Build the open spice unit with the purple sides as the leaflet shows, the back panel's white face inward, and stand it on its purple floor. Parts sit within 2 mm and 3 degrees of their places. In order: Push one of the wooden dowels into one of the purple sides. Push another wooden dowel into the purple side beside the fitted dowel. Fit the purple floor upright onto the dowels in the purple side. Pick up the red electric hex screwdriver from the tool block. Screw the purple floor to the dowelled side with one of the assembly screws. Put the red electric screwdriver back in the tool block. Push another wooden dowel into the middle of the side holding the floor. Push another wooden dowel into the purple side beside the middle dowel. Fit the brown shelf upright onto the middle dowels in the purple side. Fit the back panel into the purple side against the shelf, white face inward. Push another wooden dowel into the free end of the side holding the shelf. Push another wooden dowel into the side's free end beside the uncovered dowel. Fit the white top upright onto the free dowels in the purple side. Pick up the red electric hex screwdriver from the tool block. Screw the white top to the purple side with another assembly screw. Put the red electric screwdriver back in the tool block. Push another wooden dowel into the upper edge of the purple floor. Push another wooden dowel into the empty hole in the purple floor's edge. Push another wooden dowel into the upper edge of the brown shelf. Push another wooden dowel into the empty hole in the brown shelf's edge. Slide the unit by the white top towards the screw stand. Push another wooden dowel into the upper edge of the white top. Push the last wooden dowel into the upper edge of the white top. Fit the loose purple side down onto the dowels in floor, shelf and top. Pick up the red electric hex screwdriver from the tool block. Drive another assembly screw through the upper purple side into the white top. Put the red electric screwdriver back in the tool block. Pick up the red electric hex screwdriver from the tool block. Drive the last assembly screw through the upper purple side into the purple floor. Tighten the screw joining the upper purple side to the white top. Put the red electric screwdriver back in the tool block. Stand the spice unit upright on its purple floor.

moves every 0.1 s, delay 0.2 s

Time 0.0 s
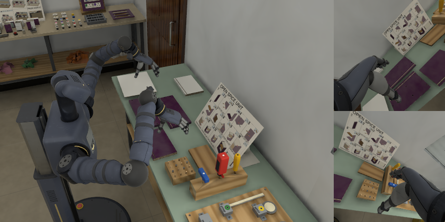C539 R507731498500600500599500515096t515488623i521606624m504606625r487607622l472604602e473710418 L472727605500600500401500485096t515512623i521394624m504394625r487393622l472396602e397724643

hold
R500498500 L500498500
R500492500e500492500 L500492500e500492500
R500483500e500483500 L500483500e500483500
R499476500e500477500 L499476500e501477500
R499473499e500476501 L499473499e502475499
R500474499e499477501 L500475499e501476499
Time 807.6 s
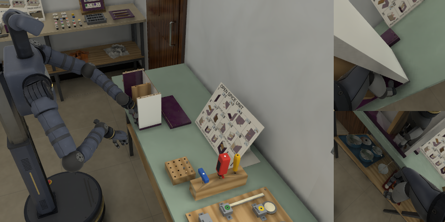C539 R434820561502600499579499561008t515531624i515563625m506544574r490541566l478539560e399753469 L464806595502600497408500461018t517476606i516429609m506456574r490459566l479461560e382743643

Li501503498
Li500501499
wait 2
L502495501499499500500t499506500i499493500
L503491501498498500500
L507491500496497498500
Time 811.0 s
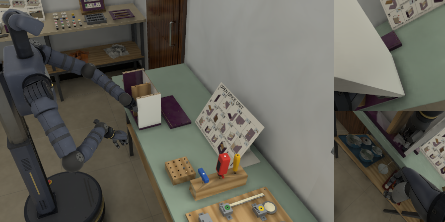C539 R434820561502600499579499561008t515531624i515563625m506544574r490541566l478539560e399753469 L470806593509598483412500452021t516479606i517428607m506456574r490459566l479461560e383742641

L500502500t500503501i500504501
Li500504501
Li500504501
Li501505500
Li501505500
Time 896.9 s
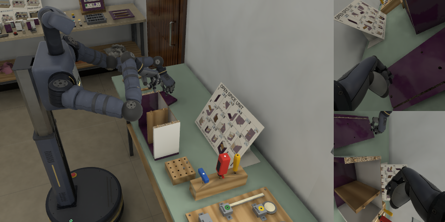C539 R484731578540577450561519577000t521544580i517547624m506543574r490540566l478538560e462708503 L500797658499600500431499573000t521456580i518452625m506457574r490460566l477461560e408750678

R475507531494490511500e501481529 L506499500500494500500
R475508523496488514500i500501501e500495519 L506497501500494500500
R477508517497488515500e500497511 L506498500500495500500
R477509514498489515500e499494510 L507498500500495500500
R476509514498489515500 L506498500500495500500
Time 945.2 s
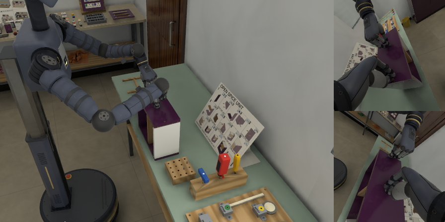C539 R487743556500600500489500599000t514541623i523550625m505549625r490541560l478540555e437702478 L473743593500600500440500580000t516448619i525450625m505459619r490459560l479460554e405720663

R496518496498500502500t507541474i494479488m498480486r499500499l501500499 L496518503502500504500t495507501
R496520496498499503500t508545468i493478486m497478484r499501497l500501498 L495520503502500504500i502496502
R496523496497499503500t508543469i492481488 L494524503i503495502
R497523495r500501497l500501498 L496525503503501504500i503494502m498489507r500500501l500500501
Rl500500498 Lt494507501
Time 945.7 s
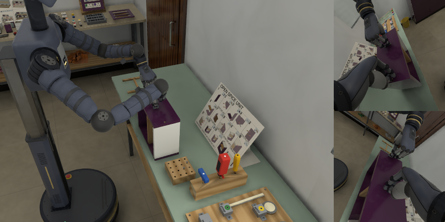C539 R486744556499600500488500599000t514547622i523545623m506548623r490542559l478541554e437702478 L472744593499600499440500580000t516450618i525452625m505460619r490459560l478460554e404721663

Rr500501498 L498525503
hold
hold
R499512496498500502500 L498513503503500502500
R500501496499500501500 L499502501502500501500
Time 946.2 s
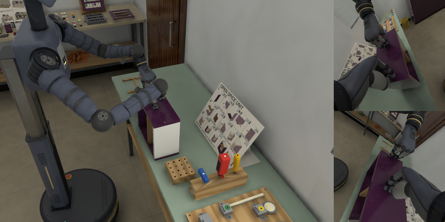C539 R486744556499600499488501599000t514548621i522544623m506547623r490543556l478541551e437702479 L471744593498600499441500580000t516451618i525453624m505461618r490459561l478460555e404721663

R503492493500500500500 L502492495500500500500m497487508
R506485488501500499500t508539471 L505483488
R509485479t507533478i495484491m498483489 L509485476500500499500
R512491470l501500500 L513493465t495516503m499495504r500501505l501501505
R516497464r500500501 L516499460500500499500t496513502i499501500m500499502
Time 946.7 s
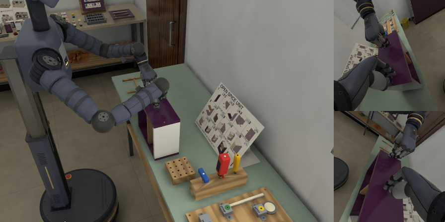C539 R488740552500600499488501599000t515548621i523546624m506548623r490543556l478541551e436701476 L473739590498600499440499580000t514453618i528446626m503451625r490459561l478460555e406720662

R518501463t507533478i495483490 L519500460t499509502i498501500m501500500
R516505468500500499500 L519502460500500499500t501505502i498502500m502501499l500500501
R512507474t506529482i496486492m498485490r500501498l500501498 L517502462t502502502i498502499
R507510482500500500500t504523487i497489495m498489494 L511507471500500499500t503501502
R503510489t502517490i499493497m498492496r500501498 L507512481t503494499i498504499m501505497l500500499
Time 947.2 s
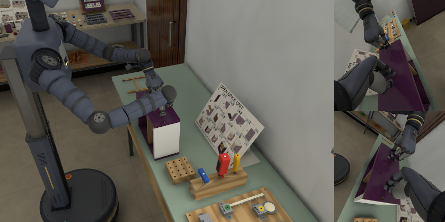C539 R496740534500600500489500599000t514548621i523546624m506548623r490543557l478541551e435698472 L483739568499600500440500580004t510467621i526448626m504449627r490460566l479461560e416716645

R500510495499500501500t501513492i500494497m497494497r500501498l500501498 L503513492t505475490i496511495m500514491r500500498l500500498
R499508498t500504496i503496498m498498499e500499499 L499510499501500500500t507460477i494519489m499521485r500500497l500500497
R498508500499500501500t499493501i501503501m502503502r499501498l500501499 L497509502501500501500t507461475i494519488m497519485l501500497
R497510499t499492502i501505502r500500501l500499502 L497509502t505470481i495514491m496515489r500500497l501499497
R496513498499500502500t498493502i502505502m501503502r500499503l501498504 L497512502501500502500t504478488i498511494m497511493r499500497
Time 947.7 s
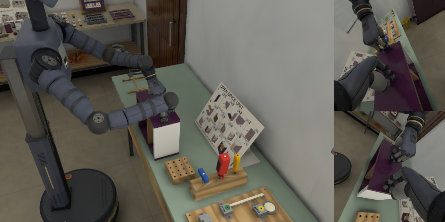C539 R497744530499600499489500599000t514549619i524546624m503548624r490544554l478543548e434698472 L485744561499600501441499580000t514458619i522456623m507454623r491460563l479461557e419715636

R495516497498499502500i502506503r500498505l501498504 L497516503t503485492i499507497m498508495l500500498
R495519497498499503500i503506502r500498504l501498504 L497519503502500503500t501493496i501503499m497504498r500500497l500500498
R496521496t497494501i503507503m500504502r500499503 L497523504502500504500t501500499i503499501m496499501l500500498
R498522496i504508503 Lt500509502i503492503m497495503r500499497l500499498
Rt497494501m499505503 Lt500509502r500499497l500499498
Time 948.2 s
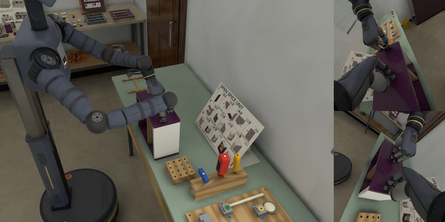C539 R496744530499600499488501599000t514546620i523545623m504547624r490542559l478540553e434698471 L483744561499600500441499581000t513459619i523457623m505453623r490460559l479460554e418715636

Rt497495501i505509503l501500501 Lr499499499l500499499
Rt496495501i505510503 Lt501504501m500496503r500499501l500500501
R500521496498500502500t496495501 Lt503483494i500501500m500504498r500499503l501501502
Lt506465483i497510495m499513492r500500502
R501521496 Lt507458474i496514490m498518487r500499500l500500499
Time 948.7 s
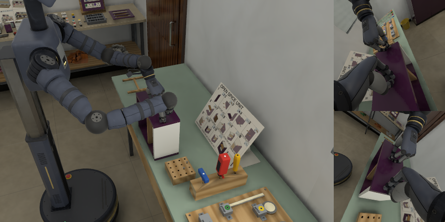C539 R495744530499600499488501599000t514544619i523543623m504547623r490542560l479540555e434699471 L483744561498600500441499581000t513468621i523457623m504453623r490459558l478459553e418715636

Rm499506503r500499500 Lt506468481i498511493m498514490r500499497l500499498
R501519497 L502521505t505477487i500508495m497510493
R501511497 L502512504t504485492i502504498m498505497l500499498
R501501498499500501500m499507503 L503502504501500501500t504493496i504500501m497501500r499499498l500499498
R501491499500500500500m499506503 L503492502500500500500t503501500i506496503m498498502r499499498
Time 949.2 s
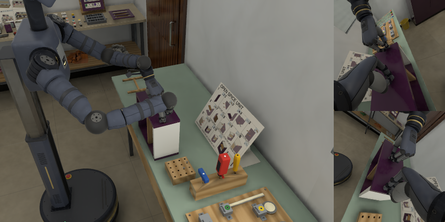C539 R495744529498600499489501599000t513544619i523544623m504547624r490541560l479540555e434699471 L482744561497600500441498581000t512460619i518457622m507455622r490457557l478459552e418716636

R499480501m499505503 L500481498t501511503i504491504m501494504r500499498l500499498
R497470502501500499500t500507498i501500500m500497499r500500501 L498470498499500499500i502493502r500500499l500499500
R496466502t505527488i497490495m501485491 L496466499t501500500i499500500m501501499r500501502l501501503
R498463501t502491503i500504501m502500500r500499506l500499505 L497463499t504476490i495513494m499513491r500501504l501502504
R500464501t501490504e504484497 L500463500t507459477i493520488m498521484r500501503e512478502
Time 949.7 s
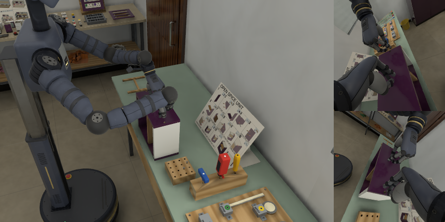C539 R495735529498600499488501599000t511544619i526548625m503551626r490541561l479540555e434696469 L483735561497600500441498581003t514467620i526449626m504449626r490457555l478457550e420713636

R502477500m495501501 L502477500500500500500t506464478i494518488m496518487r499500500l501500500e509483504
Ri501506502m498500500 L501493500t504472484i495512493m496513492r500499498l500499498
R499500500500500500500t501499501i501504501 Lt502480489i498511495m497509495
Rm501499499 Lt501488493i500507497m497505497r500499498l500499498
Ri500501500m501499499 Lt500495496i503505498m497502499r500499498l500499498
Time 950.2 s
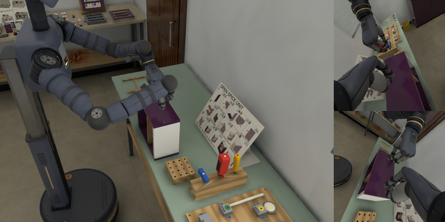C539 R495723529498600499488501599000t512536623i525550626m504553627r490540566l479539560e435690469 L483723561498600500441499581000t516456618i522453624m507454622r490457557l478459552e424706637

Rt501501501 Lt500503500i507501501m499498502r500499498
Rt503515495i498494498m500491495r500500499l500500499 Lt499513503i503495502m501493504r500499498l500499498
R501502501t506532483i495486492m499482489r500500497l500500497 L501501501t499513504m501494504r499500500l500500501
Rt508543470i493480487m498477483l501500497 Lt500501501i499501500m501500500r500502503l501502503
Rt506534478i495484490m498483488r500500497l501501497 Lt503476491i495513494m500513492r500502504l501502504
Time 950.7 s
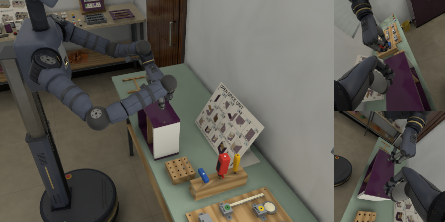C539 R495723529499600499489501599000t514539623i523546624m505550625r490540566l479539560e435690468 L483723561498600500441499581000t515460618i525451625m504453624r490456554l478457549e424706637

R500500500t504525485i497488493m498487491r500500497l501501497 Lt507459477i492522487m498521484
Rt503516491i498492496m498491495r500500497 Lt506464477i493519488m497518486r500499500l501500500
Rt501509495i501494498m498495498r500500497l500500498 Lt504473483i496513492m496514490r500499498l500499498
Rt500501499i502498500m496499500r500500497l500500498 Lt502480489i497510495m497510494 B503500505
Rt498492501i501504502m497503502l500500498 Lt501488493i499506497m498506497r500499498l500499498 B512500517
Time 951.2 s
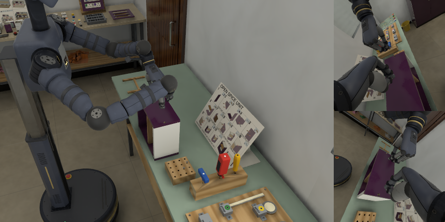C539 R495723530499600499489501599000t515544620i523548624m508548624r490540561l479540555e435690469 L483723561498600500441499581000t515456618i523454623m506454622r490457558l478459552e424706637

Rt499491502m500504502r500501497l500501498 Lt500495497i503504499m497502499r500499498l500499498 B524501535
R505502504r499501499l500501499 L505502504t499503500i505500501m498498502r500499498 B535502552
R507503507t501505498i498497498m500497498r499502501l500501501 Lt499513503i503495502m502494504r499499498l500499498 B542502562
Rt504526488i495486493m499487491l500500502 Lt499513504r499500500l500500501 B544502563
R501501503t507541475i493479487m498479484r500501501l500500501 L500501503t500501501i499502499m501501499r500501503l501502503 B541502560
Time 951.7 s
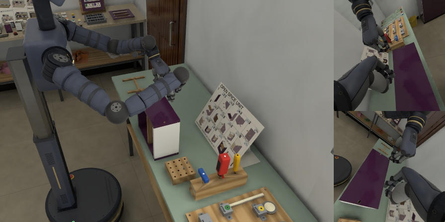C539 R506722545499600500479500598000t514536621i525551626m505551626r490541557l479541552e453690480 L491722575498600500434499575000t515457617i524452625m503454623r490456555l478457549e426706646

Rt506535478i493483490m497482487r500501498l500501498 Lt503476491i496511495m499513492r500502504l501502504 B535502551
Rt504527484i495489494m495487491 Lt507459477i494518489m498521485 B524501535
R495497496t503519489i498491496m496490494r500501497 L495497496t506465479m497517488r500500499l500499500 B511501516
R496498494t502511493i500493497m497494497r500501498l500501498 L497498494t505474485i497510493m496512491l500499498
Rt500503497i501497499m496498500r500501498 Lt503483490i499507496m497509494
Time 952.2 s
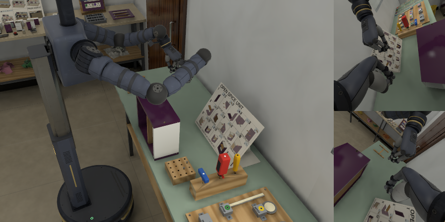C539 R529723587499600498460501591000t515545619i521548624m508548623r490542557l478542551e488690509 L508724613497600499420499560000t514458619i522456623m507454623r490458558l478459552e428706667

Rt499495501i500504502m496502502r500501498l500501498 Lt502491494i501504498m497505497r500499498l500499498
Rt499489503i500506502m500505503l500500499 Lt501499499i502501501m496502500r500499498l500499498
Rr500500501l501499501 Lt500507502i500494503m497498502r500499498
Rt500498501i499499500m501500500r500499504l501498504 Lt499513504i501493503m501495504r500499499
Rt503522491i496488495m500489493r500498505l501498504 Lm501495502r500500502l501501502
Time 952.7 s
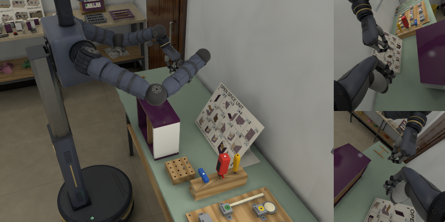C539 R528723585499600499460501592000t515538620i525550626m504550625r490543554l478543549e489690510 L507723611498600499420499560000t515457617i525453624m503454623r490457555l477457549e429706667

Rt506539479i493479489m499480486r500499503 Lt501492498i498506498m501504497r500502504l501502504
Rt507538475i493480487m500480485r500500499l501500500 Lt505469486i494517492m499516489r500502504l501502504
R500500499t505526483i494484491m500488492l500501498 Lt507457474i492524486m498522484r500501502 B500500500
R503501493500506500500t503517489i497486493m498490494r500501497 Lt506467479i495518488m498517488r500499499l500499499
R506503485500514500500t501509493i498490496m499494497l500501498 Lt504475484i498515491m497512491r500499497l500499498
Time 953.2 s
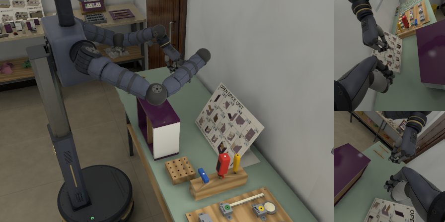C539 R528723585499600499460501592000t515551617i523548624m505544621r490542558l479541553e489690510 L507723611498600499420499560000t515458618i522453624m506454623r490458558l478459552e429706667

R507503478500518500500t500503497i501492498m498499501r500501498l500501498 Lt502482490i499510495m497509495
R507503475500519500500t498497499i503495498m498504503r499501498 Lt501490494i500506497m498505497r499499498l500499498
R508503475500519500500t496488503i500502501m498507505r499501498l500501498 Lt499498498i500502500m497501500r499499498l500499498
R508504477500519500500t497486504i500505502m499508505l500500499 Lt498506501i499496502m497498502r500499498
R508504479500519500500t497481505i501511503m500514506r500500501l500499501 Lt498514504i500494503m501494504r500499498l500499499
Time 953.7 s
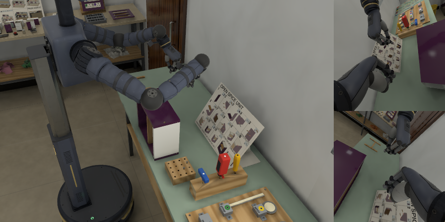C539 R531724576499600499486501599000t516547616i526548625m504543622r490543555l478543550e485690500 L507723612498600499420499560000t516456618i525454623m505454623r490457555l478458550e429706667

R508503478500519499500t498471505i503525503m500529505r500498506l502497504 Lm501495503r500500501l501501502
R508503477500519499500t500464503i501543501m501541501r500497509l501497508 Lt500503501i499500500m501499500r500501504l501502504
R507503476500519500500t501470501i500534500m501532498r500498506l501498506 Lt503478492i496512495m500512493r500502505l501502504
R507504477500518500500i499523497m501522496l500499504 Lt506461479i493522488m498520486r500501503
R508504477500518500500i497509498m501509498r500500502 Lt506462476i493521487m497519485r499500500l501500500
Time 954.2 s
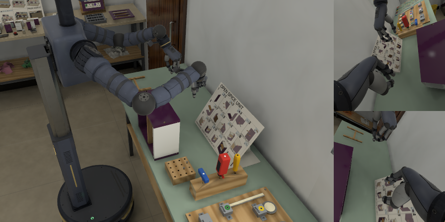C539 R536726565499600499518501598042t513515624i528572629m504574630r490541559l479540553e477687488 L507723612498600499420499560004t514468621i525448626m505449626r490457555l478458551e429706667

R508503478500519500500t501499500i497504498m501504499l500500502 Lt504471482i495515491m496515489r500499497l500499498
R508503478500519500500r500500502 Lt503478488i497511494m497511493
R508503477500519499500t501501501r500500502l501500502 Lt502485492i499507496m498508495l500499498
R507504477499519499500 Lt501493496i500504499m497504498r500499498l500499498
R507504477499518500500t500501501i499499499m501500499r500500502 Lt499501500i501500501m497500501r500499498
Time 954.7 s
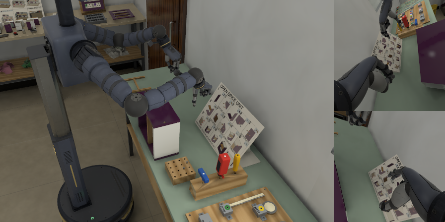C539 R541728551498600500554501584081t515499623i524595626m506595626r490541564l478539558e470682479 L507723612498600499420499560000t515457618i522454624m507454623r490457556l478458551e429706667

R508503477500518500500 Lt498509502i500494502m498496502r500499498l500499498
R508503477500519500500 Lt499512503i501495502m501495503r499500500l500500501
R508504478500519500500 Lr500501503l501501503
R508503478500519500500 Lt501491497i498506498m500505497r500502505l501502504
R508503477500519499500 Lt504469486i494517492m499516490l501502503
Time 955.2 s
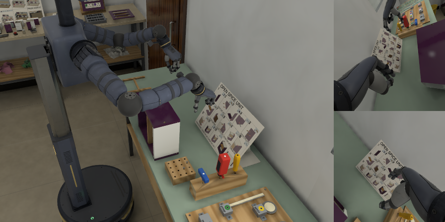C539 R545730539499600500580501560080t515499624i523594625m507595625r490541566l479539559e465677474 L507723612498600499420499560002t514466620i525449626m505450625r490456554l477457549e429706667

R508503477500519500500 Lt507457475i492523486m498522484r500500501l501501501
R508503477500519500500 Lt506467480i495518489m498517488r500499498l500499499
R508503477499519500500 Lt504475485i498515491m497513491l500499498
R507504477499518500500 Lt502482490i498510495m497510494r500499498l500499498
R507504478500518500500 Lt501490494i500506498m497506497r500499498l500499498
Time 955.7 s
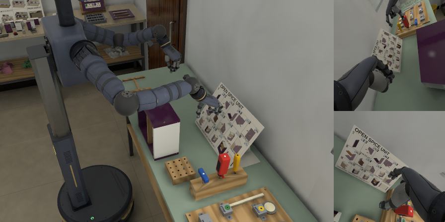C539 R549732527499600501595501532080t515499624i523594625m507595625r490541566l479539559e463674471 L507723612498600499420499560000t515456618i522454624m506454623r490458558l478459552e429706667

R508503477500519500500 Lt499498498i501502500m497502500r500499498l500499498
R508503477499519499500 Lt498506501i500497502m498498502r499499498
R508503478499519499500 Lt498514504i501494502m502494504r499499498l500499499
R508504478500519500500 Lr500501501l501501502
R508503477500519500500 Lt500503501i500499500m501499499r500502503l501502504
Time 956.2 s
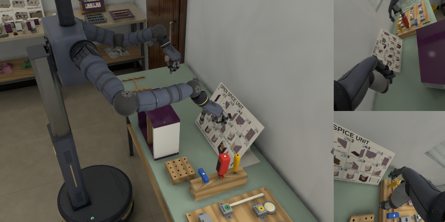C539 R554734514500600500600500494080t515499624i523594625m507595625r490541566l479539559e462674471 L507723612498600499420499560000t515458618i525451625m504453624r490456555l478457549e429706667

R508503477500519500500 Lt503478492i496511495m500511492r500502505l501502504
R508503477499518500500 Lt507461479i493519489m498520485r500501503
R508503478499518500500 Lt507461476i494518488m498519486r500499500l501500500
R508503478500519500500e507504506 Lt506470482i496513491m499514490r500499497l500499498
R508503478500519500500e507506507 Lt503479487i497510494m498511493
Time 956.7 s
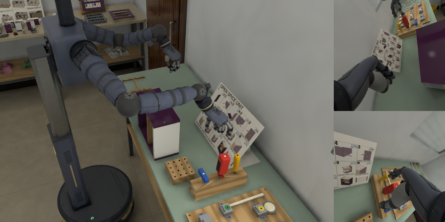C539 R559736501500600500592501460080t515499624i523594625m507595625r490541566l479539559e464677473 L507723612498600499420499560000t514457618i523456623m505454622r490458559l478459553e429706667

R508503477499519499500e508508508 Lt502486492i499507497m498508496r500499498l500499498
R507504477499519500500 Lt500494496i501504499m498504499r500499498l500499498
R508503477500519500500 Lt499501499i502500501m497499501r500499498
R508504478500518500500 Lt498510502i501495502m497495503r500499498l500499498
R507506478499518500500 Lt499512503i502494502m499494503r499500500l501500500
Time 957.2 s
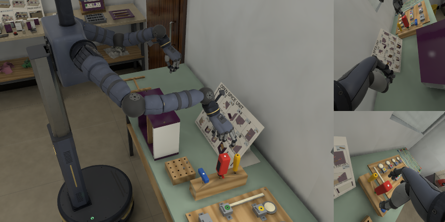C539 R563738489500600500572500430080t515499624i523594625m507595625r490541566l479539559e469681477 L507723612498600499420499560000t515457618i524453624m506454623r490456555l478458550e429706667

R506512484499514500500 Li501496501r500501502l501501503
R503520491500508500500 Lt501490497i499504498m500506497r500502504l501502504
R501517496 Lt504469486i495515493m499516490r500502504l501502504
Lt507457474i493520487m499522483r500500501l501500501
R499501500499500499500 Lt507466479i496517489m498516488r500499498l500499499
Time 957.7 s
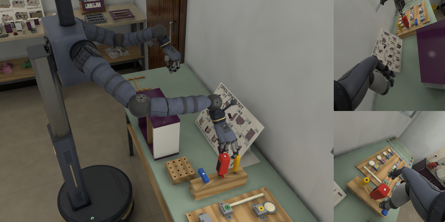C539 R566744481500600500553501415080t515499624i523594625m507595625r490541566l479539559e474686484 L507723612498600499420499560000t514462619i523454624m504452624r490458557l478459552e429706667

Lt506473484i501514491m496512491l500499498
Lt503482490i500509496m497509495r500499498l500499498
Lt502490494i501505498m497505497r500499498l500499498
Lt500498498i501501501m496502500r500499498
R500499500 Lt499506501i500495502m497498502r500499498l500499498
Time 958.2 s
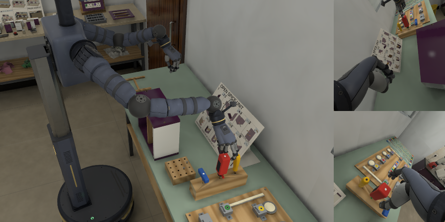C539 R566745480501600500553499415080t515499624i523594625m507595625r490541566l479539559e474687484 L507723612498600499420499560000t515457618i525455623m508453623r490457556l478458551e429706667

R500498500 Lt499513504i501492503m501494504r499499498l500499499
Li501494502r500501501l501501501
Lt501493498i498504498m500504497r500502504l501502504
Lt505470486i494517492m499516489
Lt507457474i492523486m499523483
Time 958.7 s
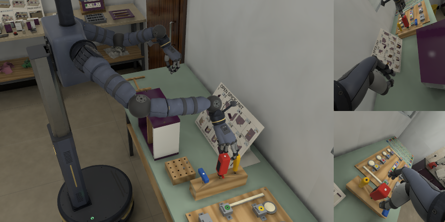C539 R566745480500600500553499415080t515499624i523594625m507595625r490541566l479539559e474687484 L507723612498600499420499560004t514467620i526448626m504449626r490456554l478457549e429706667

Lt506468480i496518489m498516488r500499499l500499499
Lt504476486i499515492m497512492r500499498l500499498
Ri500501500 Lt502483490i499510495m497509495r500499498
Rt500498500i500503500m499501500r500499503l500500501 Lt501491495i500506498m497505498r500499498l500499498
Rt500494500i499507500m499505500r500500521l501496509 Lt499499498i500501500m497501500r499499498
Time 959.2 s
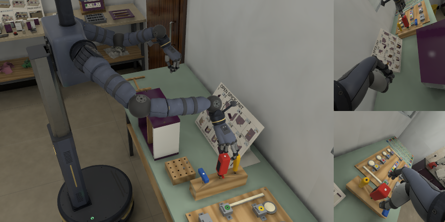C539 R566745480500600500553499415080t515499624i523594625m507595625r490541566l479539559e474687484 L507723612498600499420499560000t515456618i522453624m507454623r490457557l478458551e429706667

Rt500490499i498509499m498509500r498515545l500505533 Lt498507501i499496502m497497502r499499498l500499498
Rt500491499i498508499m498510500r496553551l496534547 Lt498513504i501494502m501494504l500500499
Rr497565533l491564533 Lr500501501l501501502
Rr500550510l494555512 Lt499506503i500498501m501498501r500502503l501502504
Rr501520498l497531496 Lt501501501i499501500m501500499r500502504l501502504
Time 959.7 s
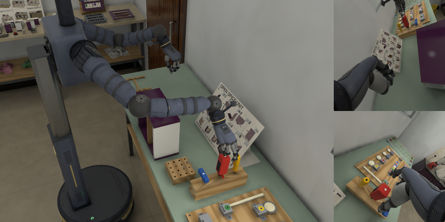C539 R566745480500600500553499415096t515489623i521605624m504604625r487570620l478555603e474687484 L507723612498600499420499560000t514465620i525449626m504450626r489456554l477457549e429706667

Rr501507498l500512495 Lt501499501m501501499r500501504l501501503
R500502500500503500500t500506501i500489501m500493500r500495499l500492503 Lt502484496i497509496m500508495l501501502
R501508499500510500500t500511501i500484501m500488500r500488500l500496502 Lt505467485i494518491m499516489
R503514498501516500500t500515501i500486501m500488500r500487500l500495502 Lt507457474i493523486m498521484r500500499l500500499
R503518498501518501500t500513500i500495500m500488500r500489500l500495502 Lt506468481i495517490m498516489r500499497l500499498
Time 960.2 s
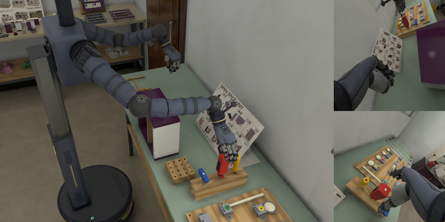C539 R566746480501600500550499413094t515492624i521599625m504602625r488602621l472596606e474687485 L507723612498600499420499560000t515461620i523453624m505453623r490458560l479460554e429706667

R502520499500515501500t500505500i500496500m500495500r500495500 Lt504477487i496513493m498511493
R501524500499508500500t500504500m500495500r500496500 Lt502485492i498509496m498507496r500499497l500499498
R499526500t500508500i500496500m500499500 Lt501493496i500505498m498503499l500499498
R499527500t500501500i500499500m500498500 Lt499500499i500501500m497499501r500499498l500499498
R499523500t500499500m500498500 Lt498508502i500496502m497495503r500499498l500499498
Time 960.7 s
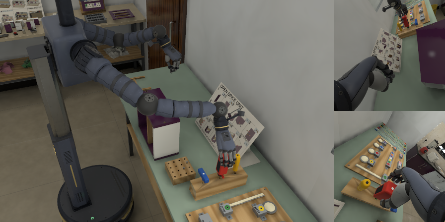C539 R568757479500600500528500404067t515506624i521587625m504589625r488588621l472589609e481693496 L507723612498600499420499560000t516457619i524453624m507455622r490457556l478459551e429706667

R500513501t500497500 Lt499511503i500496502m500495503r500499499l500500499
R500503500m500499500 Lt499509502r500501502l501501502
Lt501491496i498506497m500505496r500502504l501502504
Lt504469485i495516492m499516490
Rt500502500i500497500m500497500r500497500l500497500 Lt507458474i493521487m498522484r500500501l501500501
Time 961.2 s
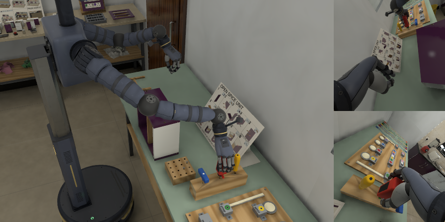C539 R568765479500600500528500404065t515507624i521587625m504587625r488587621l472589609e481697499 L507723612498600499420499560002t514466621i524450626m505449626r490457556l478458551e429706667

Rt500505500i500495500m500495500r500495500l500495500 Lt506468481i496516490m498515490r500499498l500499498
Ri500495500m500495500r500495500l500495500 Lt505476486i499513492m497511492
Rt500504500i500495500m500495500r500495500l500495500 Lt502484491i499508495m498507495r500499498l500499498
Rt500504500i500495500m500495500r500495500l500495500 Lt501492495i501504498m497503498r500499498l500499498
Rt500504500i500495500m500495500r500495500l500495500 Lt500500499i502500501m497499501r500499498
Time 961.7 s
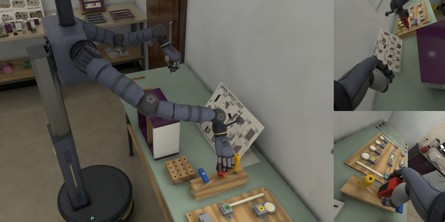C539 R567765479500600500528500404056t515511624i521582625m504582625r488583621l472584609e481697499 L507723612498600499420499560000t515457619i521453624m507454623r490457556l478459551e429706667

Rt500504500i500495500m500495500r500495500l500495500 Lt499509502i501495503m497496503r499499498l500499498
Rt500504500i500495500m500495500r500495500l500495500 Lt499512503i501495502m500495503r499500500l501500500
Rt500504500i500495500m500495500r500495500l500495500 Lt499506502i500499501m500498502r500501503l501501503
Rt500504500i500495500m500495500r500495500l500495500 Lt502481492i497510495m499510494r500502504l501502504
Rt500505500i500495500m500495500r500495500l500495500 Lt506462480i493519489m499520486r500501503
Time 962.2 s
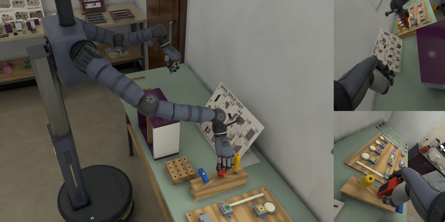C539 R567765479500600500528500404043t515516624i521574625m504574625r488575621l472576609e481697499 L507723612498600499420499560001t514465620i525450626m504449626r490456555l478457549e429706667

Rt500500499i500498500m499500500r500498500l500495500 Lt507462476i493519488m500520485r500500501l500500501
Rt501517497i500492499m500496499r500498500 Lt505475485i495514492m500512491r500499498l500499498
Rt503538488i499483495m500491497r500496499 Lt502485491i497512494m498509494
R500499500t506553476i499473490m501486495r500493498 Lt501493495i499509496m499505497r500499498
R500493500i499472489m501485494 Lt500498498i502508498m498500501r500499498l500499498
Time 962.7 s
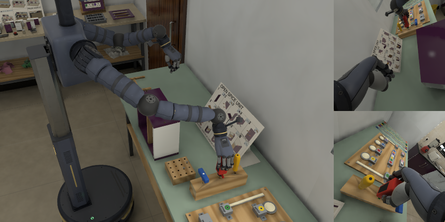C539 R567765479500600500528500404039t515517624i521571626m504572625r488571622l472569609e481697499 L507723612498600499420499560000t516450616i523453624m505457621r490457558l478459552e429706667

R500483500t505551475i499469488m501482494r501492498l500497500 Lt498505501i504505499m498495504r500499498
R500470500 Lt496514504i499497501m498492505r500499498l500499498
R499460500i501468488e498482485 Lt497516504i499495501m500491505r500500499l500500501
R499456500t502550475 Lr500501502l501501503
R498457501 Lt500501501i501498501m501500500r500502504l501502504
